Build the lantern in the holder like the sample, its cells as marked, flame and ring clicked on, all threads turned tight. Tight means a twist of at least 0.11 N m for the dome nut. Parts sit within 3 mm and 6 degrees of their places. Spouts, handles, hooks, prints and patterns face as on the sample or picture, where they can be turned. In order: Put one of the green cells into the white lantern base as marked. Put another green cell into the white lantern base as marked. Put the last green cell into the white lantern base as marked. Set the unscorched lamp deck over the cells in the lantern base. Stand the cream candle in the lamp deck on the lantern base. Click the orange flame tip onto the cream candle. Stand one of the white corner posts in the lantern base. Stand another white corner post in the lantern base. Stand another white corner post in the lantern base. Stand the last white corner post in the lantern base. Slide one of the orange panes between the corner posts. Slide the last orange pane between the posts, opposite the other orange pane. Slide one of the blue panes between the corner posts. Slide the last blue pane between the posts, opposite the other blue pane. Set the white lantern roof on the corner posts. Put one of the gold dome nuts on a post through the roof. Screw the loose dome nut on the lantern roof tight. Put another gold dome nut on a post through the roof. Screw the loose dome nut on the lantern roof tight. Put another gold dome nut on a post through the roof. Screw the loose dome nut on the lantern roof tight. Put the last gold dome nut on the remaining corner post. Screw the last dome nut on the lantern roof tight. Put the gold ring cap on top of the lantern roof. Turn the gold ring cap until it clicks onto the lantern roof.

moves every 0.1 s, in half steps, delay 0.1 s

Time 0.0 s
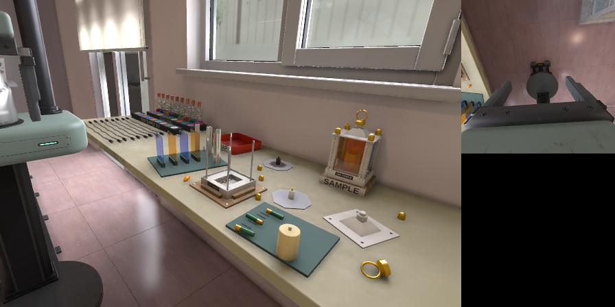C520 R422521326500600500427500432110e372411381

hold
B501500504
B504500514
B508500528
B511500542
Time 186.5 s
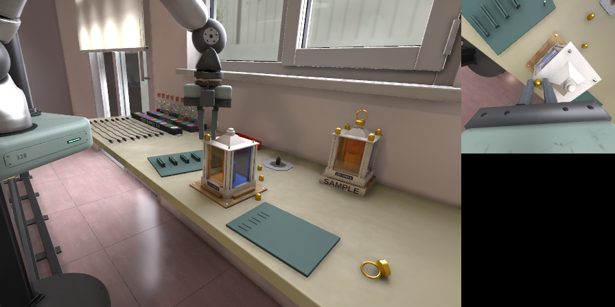C520 R488544401500600500597500523019e422425387

R500500500500392500500e502504473
R500500498500390500500
R500500500500390500500
R500500500500392500500
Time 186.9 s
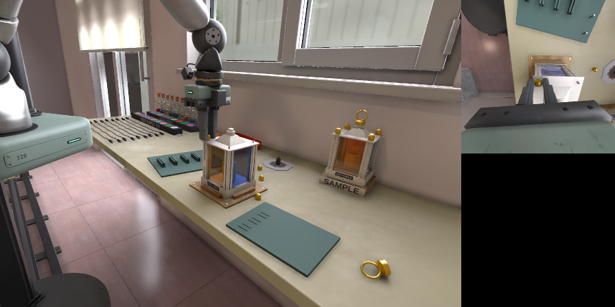C520 R488544401500600500548500588019e423426380

R500500500500420500500
R500500500500464500500
hold
R500500500500500500481
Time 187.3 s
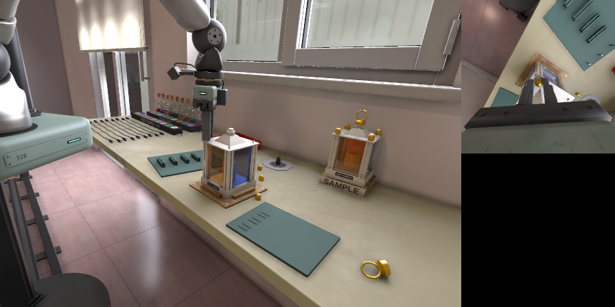C520 R488544401500600500513500599019e423427377

hold
hold
R500502500500530500500
R500502500500576500500
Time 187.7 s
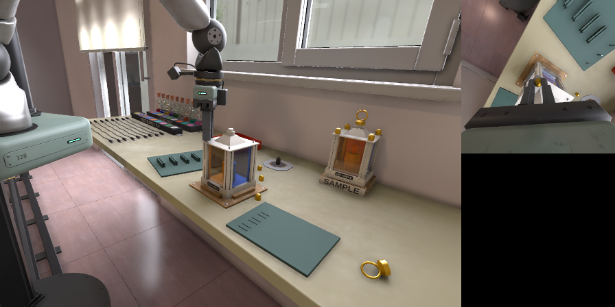C520 R488544401500600500516500599014e423427377

R500502500500602500500
R500502500500608500500
R500502500500610500500
R500502502500610500500
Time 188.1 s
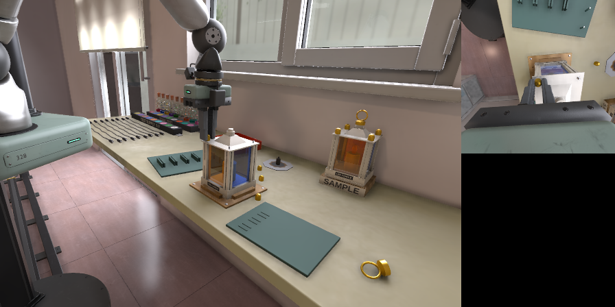C520 R488544401500600500580500561014e422425383

R500502502500610500500e496494541
R500502500500610500500
R500502500500608500500
R502502500500608500500
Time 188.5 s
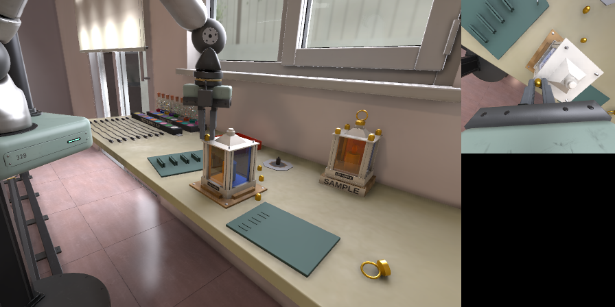C520 R488544401500600500598500481014e421424391

R502502500500610500500
R502502500500610500500
R502502500500610500500
R502502500500608500500
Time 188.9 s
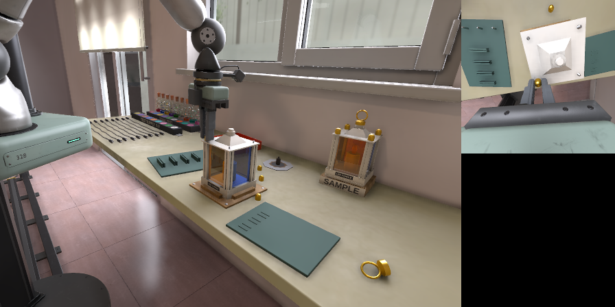C520 R488544401500600500552500414014e421424397

R502502500500608500500
R502502500500610500500e498506541
R502502500500610500500
R502502500500610500500
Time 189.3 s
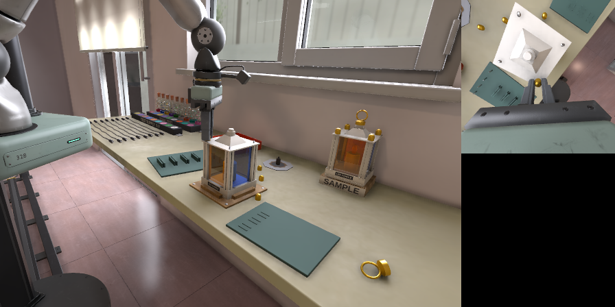C520 R488544401500600500461500408014e420425407

R502502498500610500500
R502502498500608500500
R502502498500610500500
R502502498500610500500
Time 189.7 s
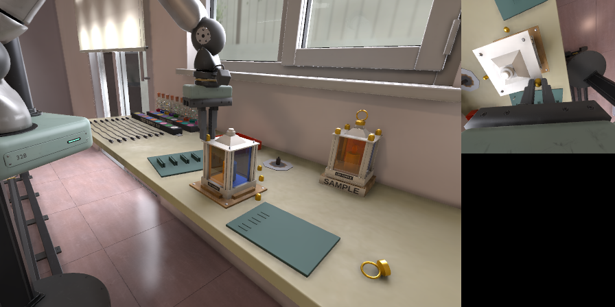C520 R488544401500600501410501457014e420426413

R500502498500610500500
R500502498498610500500e499518547
R500502500500610500500
R500502500500608502500
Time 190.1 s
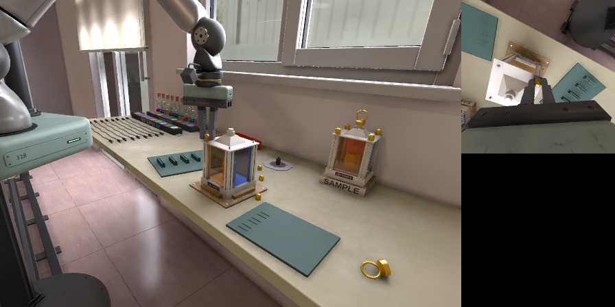C520 R488544401501600500413500548014e419430424

R500502498500608502500
R500502500500608500500
R500502500498578500500
R500502500498534500500
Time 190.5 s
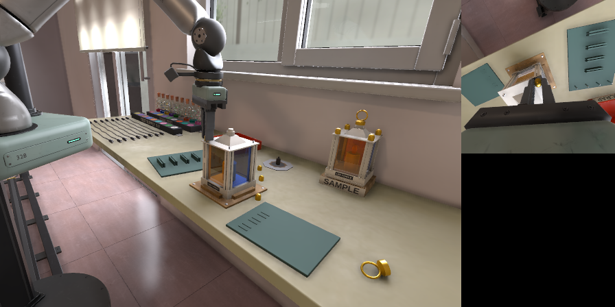C520 R488544401500600500464500593014e419434430

hold
R500500500500500500500
hold
R500502500500500500510
R500500500500500500506
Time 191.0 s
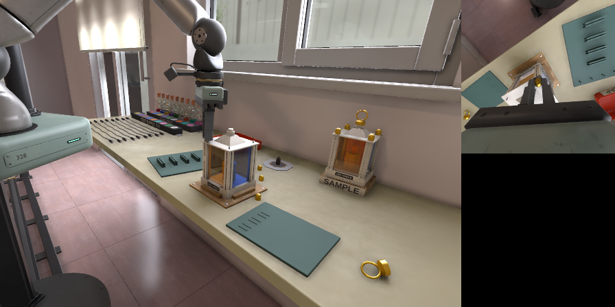C520 R488544401500600500471500596022e419435432

hold
R500500500500470500500
R500502500500426500500e501488478
R500500498500398500500
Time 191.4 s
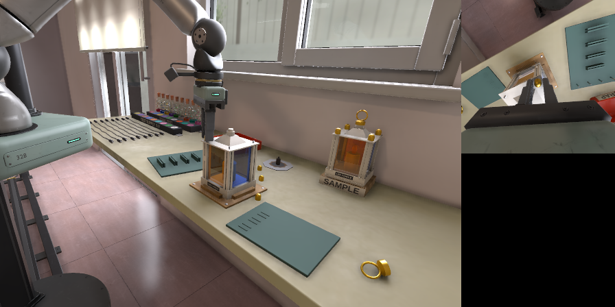C520 R488544401500600500447500585020e419433429

R500498500500390500500
R500498500500390500500
R500500500500392500500
R500502500500392500500
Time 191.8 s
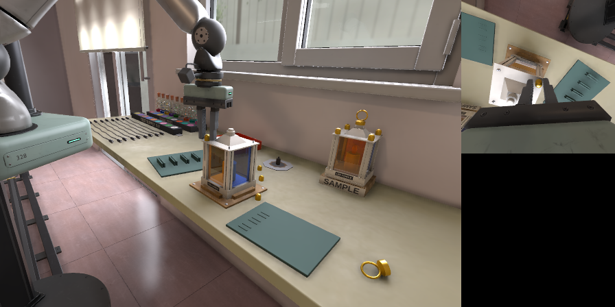C520 R488544401500600500404500528020e419430422

R500502500500390500500
R500498500500390500500
R500500500500392500500
R500500500500392500500e502494471
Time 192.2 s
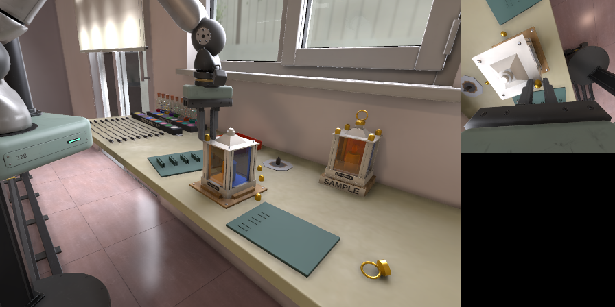C520 R488544401501600500421500439020e420426411

R500500500500390500500
R500500502500390500500
R500500500500390500500
R500500500500392500500
